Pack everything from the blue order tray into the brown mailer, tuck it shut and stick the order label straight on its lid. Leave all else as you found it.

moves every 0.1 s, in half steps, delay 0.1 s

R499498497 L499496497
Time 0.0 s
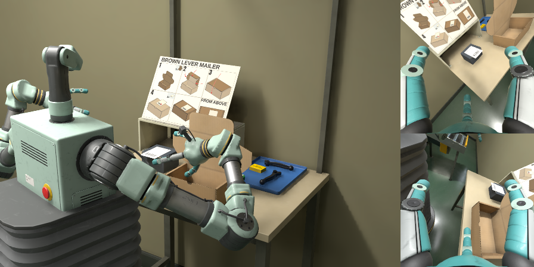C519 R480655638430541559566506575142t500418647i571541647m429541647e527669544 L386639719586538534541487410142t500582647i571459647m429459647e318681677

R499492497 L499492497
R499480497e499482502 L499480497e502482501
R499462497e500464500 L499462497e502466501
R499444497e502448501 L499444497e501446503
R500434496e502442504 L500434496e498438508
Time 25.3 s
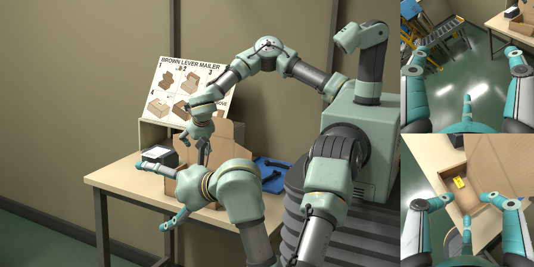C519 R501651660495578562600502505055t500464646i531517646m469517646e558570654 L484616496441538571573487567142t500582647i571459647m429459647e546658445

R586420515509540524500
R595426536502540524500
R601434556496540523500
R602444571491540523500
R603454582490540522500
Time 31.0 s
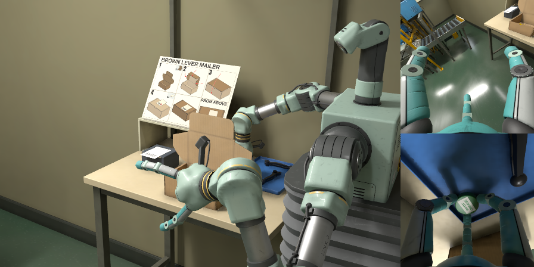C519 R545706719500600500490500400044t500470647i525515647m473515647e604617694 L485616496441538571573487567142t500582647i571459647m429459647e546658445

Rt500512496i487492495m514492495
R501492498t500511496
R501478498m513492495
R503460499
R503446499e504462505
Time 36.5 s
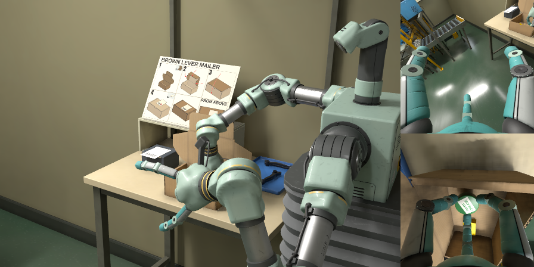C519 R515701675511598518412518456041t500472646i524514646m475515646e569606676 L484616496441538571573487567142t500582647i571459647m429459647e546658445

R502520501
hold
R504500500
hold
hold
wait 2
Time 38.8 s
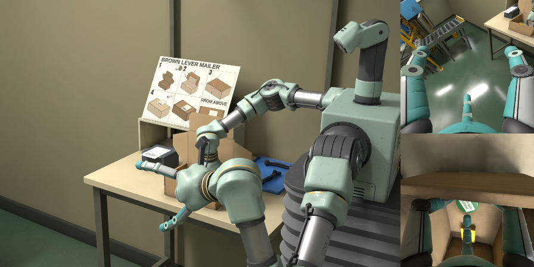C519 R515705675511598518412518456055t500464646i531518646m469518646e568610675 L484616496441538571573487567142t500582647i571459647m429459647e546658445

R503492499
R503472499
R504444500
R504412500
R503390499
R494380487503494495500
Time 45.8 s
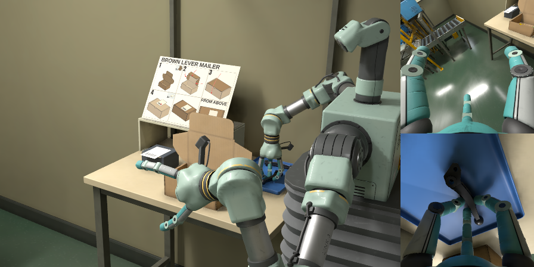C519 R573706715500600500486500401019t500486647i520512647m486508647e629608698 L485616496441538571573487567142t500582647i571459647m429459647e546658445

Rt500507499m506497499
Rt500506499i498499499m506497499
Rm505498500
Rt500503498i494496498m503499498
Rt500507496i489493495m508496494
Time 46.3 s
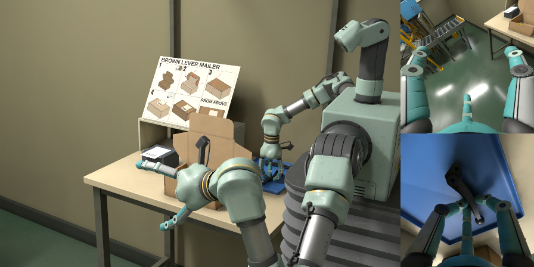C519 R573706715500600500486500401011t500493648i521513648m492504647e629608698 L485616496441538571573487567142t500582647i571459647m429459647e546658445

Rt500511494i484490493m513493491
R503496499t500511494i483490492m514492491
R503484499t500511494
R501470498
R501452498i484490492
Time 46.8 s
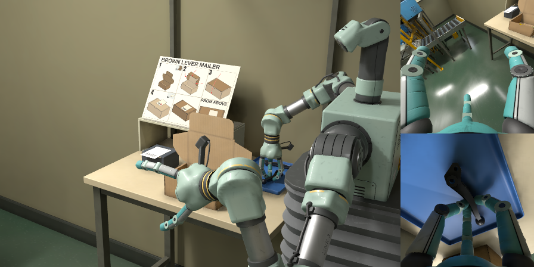C519 R573706715500600500486500401008t500495646i520512647m493503646e630608698 L485616496441538571573487567142t500582647i571459647m429459647e546658445

R501442498
R503442499
R501452498
R501470498
hold
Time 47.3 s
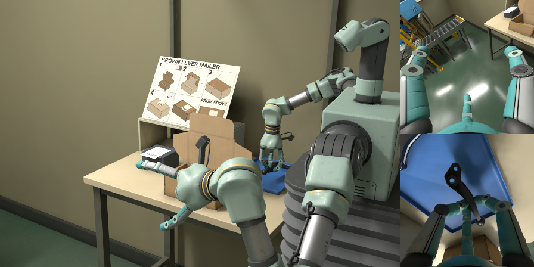C519 R573695715500600500486500401008t500495646i520512647m493503646e633604698 L485616496441538571573487567142t500582647i571459647m429459647e546658445

hold
hold
R500472493501506505500
R497446485502512513500
R491424472502516524500
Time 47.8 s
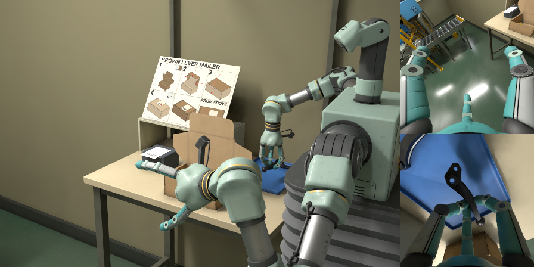C519 R573692714499600501484500401008t500495646i520512647m493503646e634603698 L484616497441538571573487567142t500582647i571459647m429459647e546658445

R489420459501518535500
R485424450498518540500
R485426445494518543500
R482428439489516542500
R481428433488516541500
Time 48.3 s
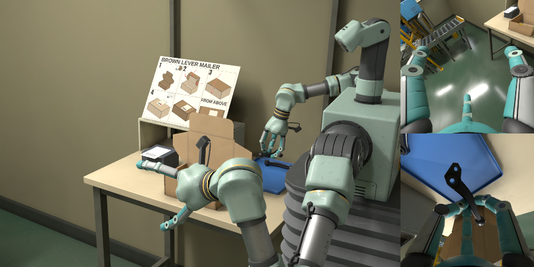C519 R569675705472596501472493404008t500495646i520512647m493503646e651602696 L485616496441538571573487567142t500582647i571459647m429459647e546658445

R479426428482516538500
R478424423476516534500
R477422415470516529500
R473422411464518523500
R466426407461518515500
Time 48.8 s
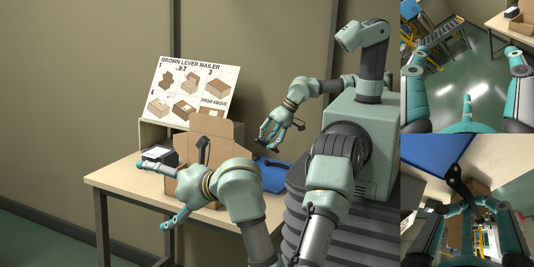C519 R563659688448585492465470412008t500495646i520512647m493503646e663603692 L485616496441538571573487567142t500582647i571459647m429459647e546658445

R457432403459518507500
R443446402461518496500
R429462406465520489500e402462526
R414484413474522481500
R402504422482522476500
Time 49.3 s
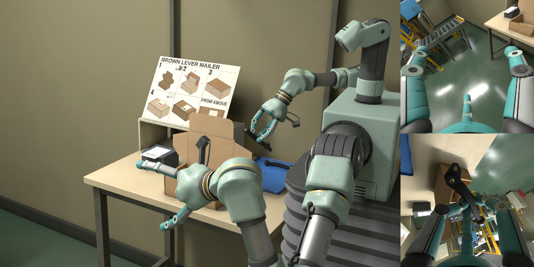C519 R551647667445580477452447430008t500495646i520512647m493503646e654600695 L485616496441538571573487567142t500582647i571459647m429459647e546658445

R393522434490522469500
R389536448497524468500
R389546464506524466500
R395552478510526467500e320472463
R405552493513526466500
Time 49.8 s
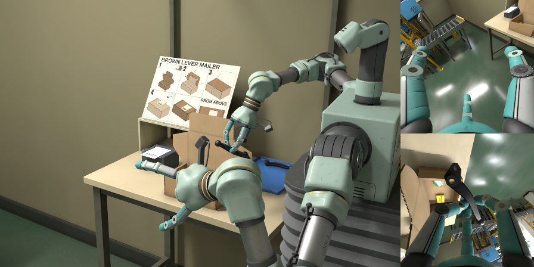C519 R527654655462591482429459443008t500495646i520512647m493503646e616590697 L484616496441538571573487567142t500582647i571459647m429459647e546658445

R418550506515528467500
R431544523518528469500
R443542534519528472500
R456536548520530473500
R467534557520532473500
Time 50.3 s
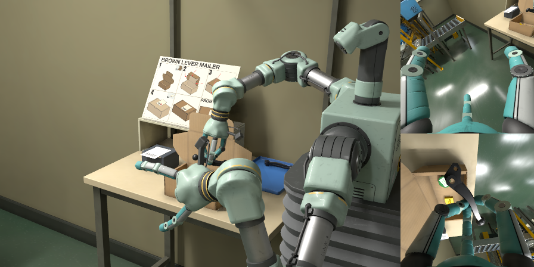C519 R510665659484599499411485456008t500495646i520512647m493503646e585587685 L484616496441538571573487567142t500582647i571459647m429459647e546658445

R478530566521532475500
R486528573523532476500
R493524579524532479500
R499524582525534480500
R503528583526534483500e456542465
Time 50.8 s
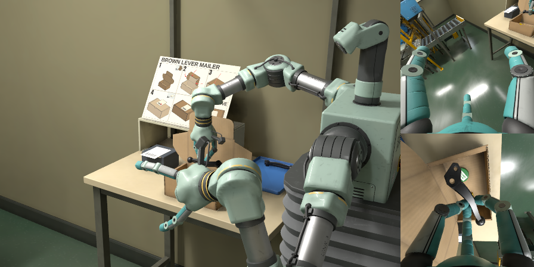C519 R506672673503599515403506477008t500495646i520512647m493503646e570589675 L484616496441538571573487567142t500582647i571459647m429459647e546658445

R507532580527534485500e460556470
R509550568524530491500e466570476
R509566552519526495500e470574476
R508586530513516498500
R505596512507508500500
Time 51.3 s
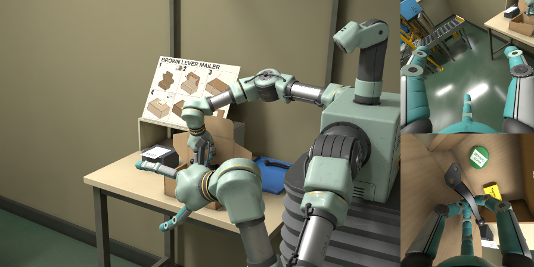C519 R507681689519594529402519503008t500495646i520512647m493503646e562600669 L484616496441538571573487567142t500582647i571459647m429459647e546658445

R503596502
R503586499
R504564500
R504542500
R504520500
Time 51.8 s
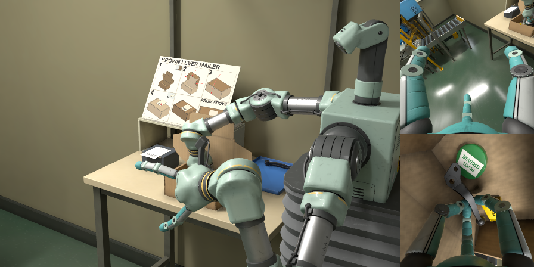C519 R507702691520593532402519507008t500495646i520512647m493504646e559616664 L484616496441538571573487567142t500582647i571459647m429459647e546658445

hold
hold
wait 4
R506498501
hold
hold
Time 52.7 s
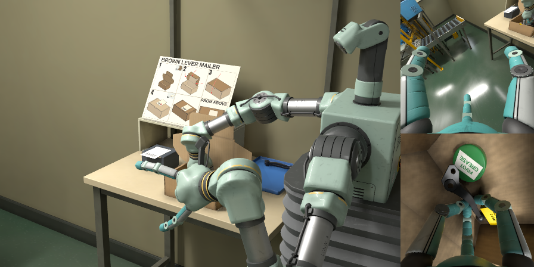C519 R507704691520593532402519507008t500495646i520511647m494504646e559618664 L484616496441538571573487567142t500582647i571459647m429459647e546658445

hold
Rt500510494m512493492
Rt500503496i488493494m506497495
Rt500490499i495498497m494504499
Rt500484500i501501499m486509501
Rt500483501i502502500m485510502
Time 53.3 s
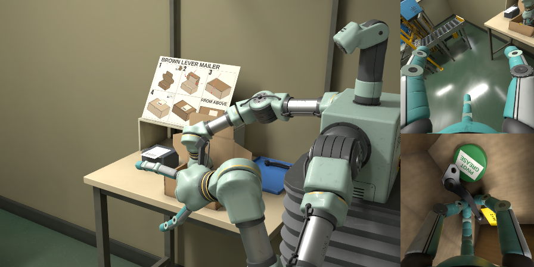C519 R507704691520593532402519507010t500492645i520511647m492503645e559618664 L484616496441538571573487567142t500582647i571459647m429459647e546658445

Rt500485501m487510502
Rt500494501m493505501
Rt500499500m498501500
R504492500m501499500
R504472500
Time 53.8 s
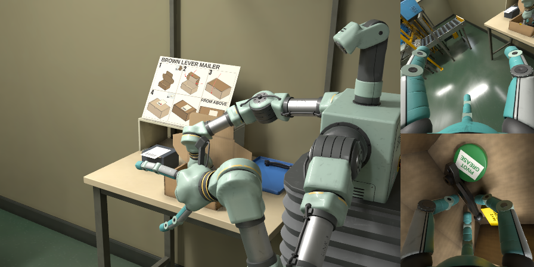C519 R507704691520593532402519507036t500474647i522512647m477514647e559618664 L484616496441538571573487567142t500582647i571459647m429459647e546658445

R504444500
R502412501
R503390499
R496376491499498502500
R488372477501496503500
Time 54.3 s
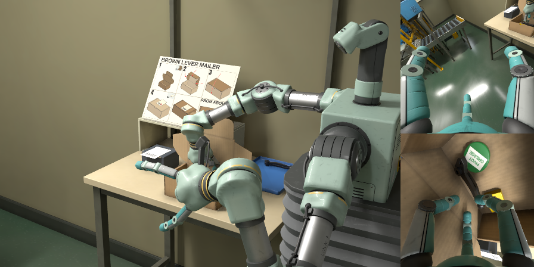C519 R507692691520593532402518507034t500475646i522512647m478513647e561608668 L484616496441538571573487567142t500582647i571459647m429459647e546658445

R477372464502492504500
R469374454505488503500
R466376448507486504500
R464378447509484505500
R466376450512484507500
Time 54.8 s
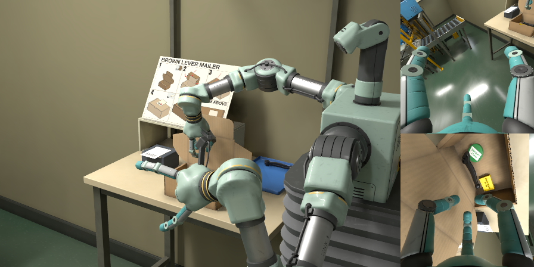C519 R501664684515592535401516501034t500475646i522512647m478513647e561589666 L484616496441538571573487567142t500582647i571459647m429459647e546658445

R471374458514482508500
R486370476517478507500
R503372499521478508500e527426493
R529390538521478508500e551436523
R552414569521482508500e571452548
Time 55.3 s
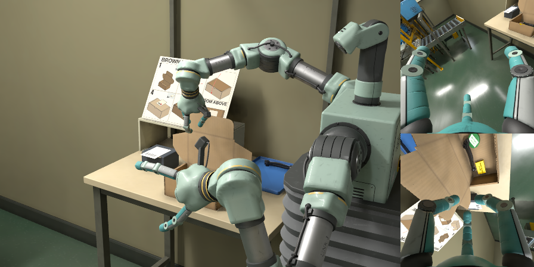C519 R495636676504588547401511488034t500475646i522512647m478513647e562571660 L484616496441538571573487567142t500582647i571459647m429459647e546658445

R571442597519484507500e585476570
R580464606519488504500e589492574
R582482610515492502500e587502569
R582494610515494502500e585504561
R581506612514496499500
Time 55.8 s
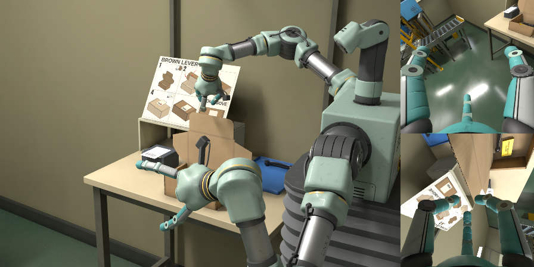C519 R507624693494581559403509478034t500475646i522512647m478513647e581564675 L485616496441538571573487567142t500582647i571459647m429459647e546658445

R580514609513498498500
R578528610513502494500
R573544605512506491500e543548541
R566568594510512487500
R560586581505516484500
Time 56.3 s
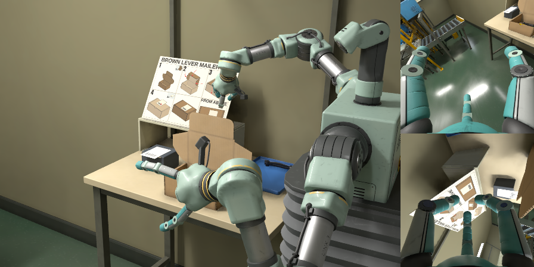C519 R526628720495574567404514478034t500475646i522512647m478513647e597569686 L485616496441538571573487567142t500582647i571459647m429459647e546658445

R561600563495520485500
R567604548485520489500
R579600539476518498500
R589594538468516503500
R598588538464514507500
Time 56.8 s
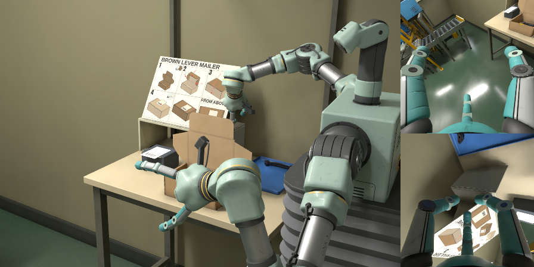C519 R538647733510576564403523489034t500475646i522512647m478513647e601582692 L484616496441538571573487567142t500582647i571459647m429459647e546658445

R603584538462514510500
R606582540461512512500
R606578540460512514500
R608578541459512515500
R606576540459512515500
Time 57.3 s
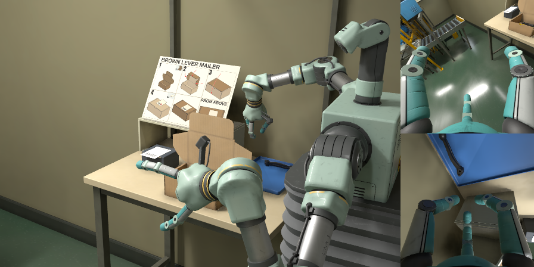C519 R562669742511592537401513495034t500475646i522512647m478513647e620595698 L485616496441538571573487567142t500582647i571459647m429459647e546658445

R606578540459510515500
R599578536460510514500
R582572529468508512500
R558562520476506509500
R531538511487502506500
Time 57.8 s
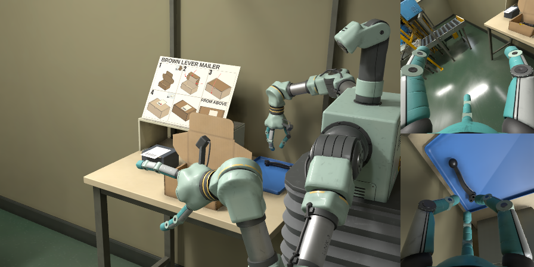C519 R582685749503600508400503500034t500475646i522512647m478513647e629606698 L485616496441538571573487567142t500582647i571459647m429459647e546658445

R514516504
hold
hold
hold
hold
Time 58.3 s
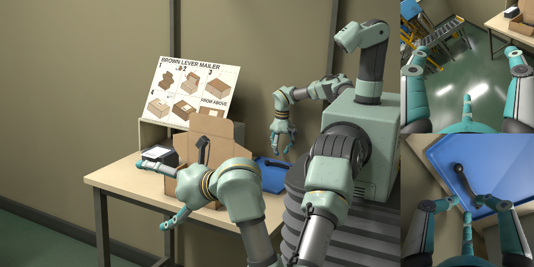C519 R588692751500600500400500502034t500475646i522512647m478513647e628610698 L485616497441538571573487567142t500582647i571459647m429459647e546658445

hold
R499498497
R498496496
hold
R500496496
hold
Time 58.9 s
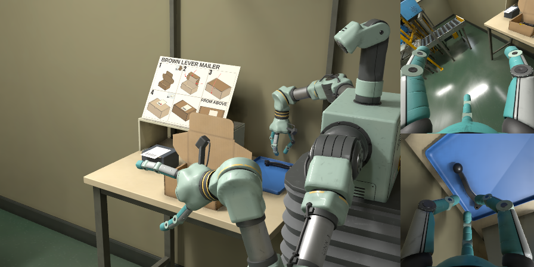C519 R587692751500600500400500502034t500475646i522512647m478513647e628610698 L485616497441538571573487567142t500582647i571459647m429459647e546658445

hold
hold
R502514497t500495500i505503500m495503500
R504532498500502500500
R505552496m496502500
R504560498
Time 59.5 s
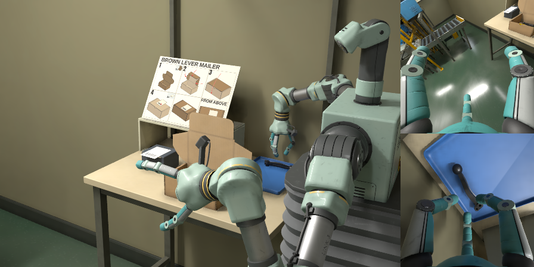C519 R587695751500600500400500502041t500471646i525514647m475514647e628611698 L485616496441538571573487567142t500582647i571459647m429459647e546658445

R502554497500502500500
R501542498
R503522499
R502510497
hold
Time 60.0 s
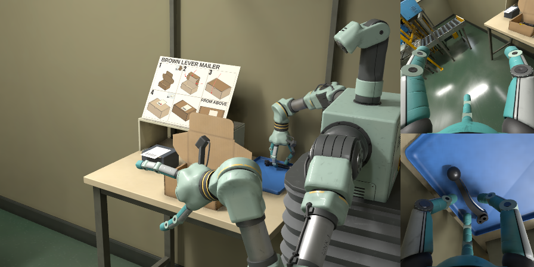C519 R588705751500600500400500503045t500470646i527515647m474515647e623618697 L485616497441538571573487567142t500582647i571459647m429459647e546658445

hold
hold
Rt500504500i496498500m504498500
Ri495497500m505497500
R501496498t500504500
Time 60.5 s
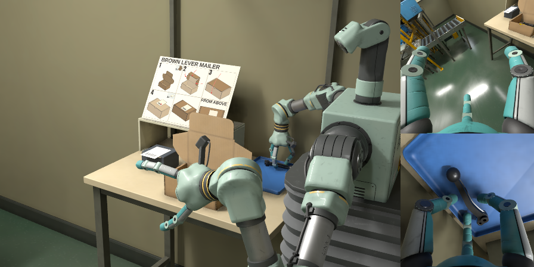C519 R588706751500600500400500503041t500472646i525514647m475514647e623618697 L485616497441538571573487567142t500582647i571459647m429459647e546658445

Rt500504500i495497500m505497500
Rt500504500i495497500m505497500
Rt500504500i495497500m505497500
Rt500504501i495497500m505497500
Rt500504501i495497500m505497500
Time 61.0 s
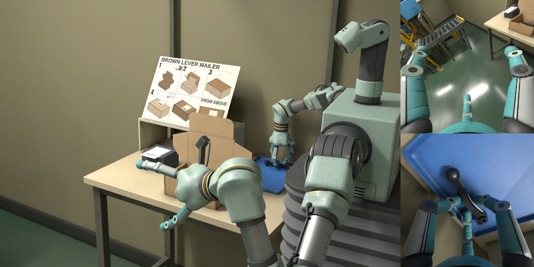C519 R588706751500600500400500503026t500478646i518510647m482510647e623618697 L485616496441538571573487567142t500582647i571459647m429459647e546658445

Rt500505500i499500500m501500500
Rt500506499
Rt500502499i497499498m503499498
Rt500504498i490494496m509495496
Rt500507496i485491492m514492493
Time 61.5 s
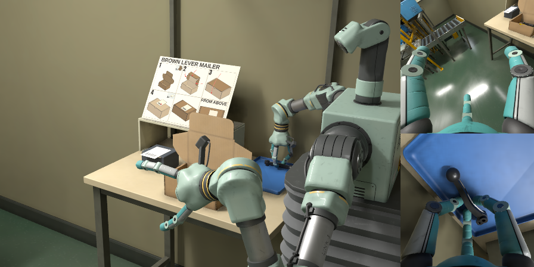C519 R588706751500600500400500503021t500483647i517510647m484509647e623618697 L485616496441538571573487567142t500582647i571459647m429459647e546658445

Rt500510496i482490491m515493493
R501494498t500509496m513497495
R501484498i483490491m510501497
R503470499i484490491m509503497
R504452498t500504498i484490491m510504497
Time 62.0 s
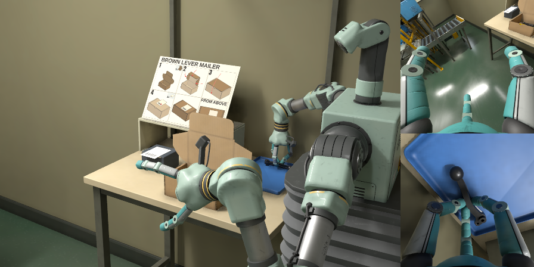C519 R587706751500600500400500503011t500488644i516509647m490502644e624618697 L485616496441538571573487567142t500582647i571459647m429459647e546658445

R502442497
R502442497i485489491m510505496
R502452497
R501468498m511505497
Rt500503499i484490491m510505497
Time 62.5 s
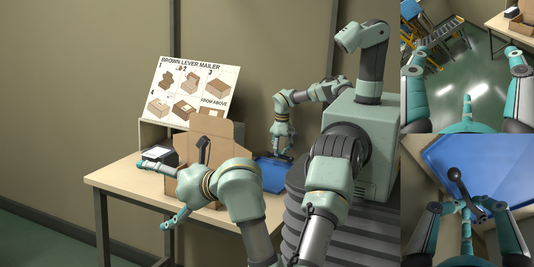C519 R588695751500600500400500503011t500488644i517508647m490503644e628611698 L485616496441538571573487567142t500582647i571459647m429459647e546658445

Rm510505497
Rm510505497
Rt501503499i482490490
R499494497
R488478497505504496500
